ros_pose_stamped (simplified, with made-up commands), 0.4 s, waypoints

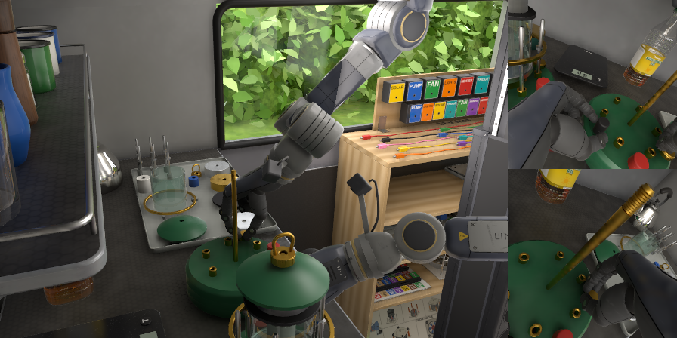R 528 -92 75, 3 1 -100, 56 -83 1, 7, tips 20 40 121, 23 57 123, 7 67 126, -10 43 56, -22 42 51. L 550 26 64, 22 -81 -55, -97 -25 -1, 9, tips 19 -29 124, 17 -61 124, 6 -44 73, -10 -40 64, -21 -39 58. Base. Camera 858 524 503, -45 -80 -40, -87 50 0
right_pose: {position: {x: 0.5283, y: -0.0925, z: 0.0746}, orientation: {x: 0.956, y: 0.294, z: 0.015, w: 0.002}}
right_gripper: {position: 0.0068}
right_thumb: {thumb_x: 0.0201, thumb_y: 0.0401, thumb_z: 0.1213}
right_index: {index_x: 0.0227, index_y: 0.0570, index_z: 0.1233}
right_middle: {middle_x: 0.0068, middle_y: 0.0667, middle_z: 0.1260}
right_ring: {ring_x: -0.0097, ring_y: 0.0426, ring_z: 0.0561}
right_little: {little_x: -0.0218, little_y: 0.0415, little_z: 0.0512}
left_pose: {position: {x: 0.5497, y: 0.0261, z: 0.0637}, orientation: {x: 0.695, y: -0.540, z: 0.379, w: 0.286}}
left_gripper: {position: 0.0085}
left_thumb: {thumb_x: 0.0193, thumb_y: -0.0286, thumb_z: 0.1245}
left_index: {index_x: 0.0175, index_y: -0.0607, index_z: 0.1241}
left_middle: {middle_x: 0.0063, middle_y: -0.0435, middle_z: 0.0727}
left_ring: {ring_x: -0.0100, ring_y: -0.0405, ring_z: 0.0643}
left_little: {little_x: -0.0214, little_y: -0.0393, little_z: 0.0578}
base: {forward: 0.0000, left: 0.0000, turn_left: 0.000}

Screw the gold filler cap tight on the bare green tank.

right_pose: {position: {x: 0.5249, y: -0.0949, z: 0.0696}, orientation: {x: 0.953, y: 0.302, z: 0.004, w: 0.002}}
right_gripper: {position: 0.0025}
right_thumb: {thumb_x: 0.0203, thumb_y: 0.0413, thumb_z: 0.1213}
right_index: {index_x: 0.0224, index_y: 0.0564, index_z: 0.1233}
right_middle: {middle_x: 0.0065, middle_y: 0.0655, middle_z: 0.1254}
right_ring: {ring_x: -0.0098, ring_y: 0.0428, ring_z: 0.0559}
right_little: {little_x: -0.0214, little_y: 0.0413, little_z: 0.0514}
left_pose: {position: {x: 0.5499, y: 0.0265, z: 0.0509}, orientation: {x: 0.703, y: -0.540, z: 0.367, w: 0.283}}
left_gripper: {position: 0.0098}
left_thumb: {thumb_x: 0.0152, thumb_y: -0.0293, thumb_z: 0.1243}
left_index: {index_x: 0.0152, index_y: -0.0645, index_z: 0.1252}
left_middle: {middle_x: 0.0063, middle_y: -0.0435, middle_z: 0.0728}
left_ring: {ring_x: -0.0101, ring_y: -0.0406, ring_z: 0.0638}
left_little: {little_x: -0.0205, little_y: -0.0392, little_z: 0.0571}
base: {forward: 0.0002, left: 0.0001, turn_left: 0.000}
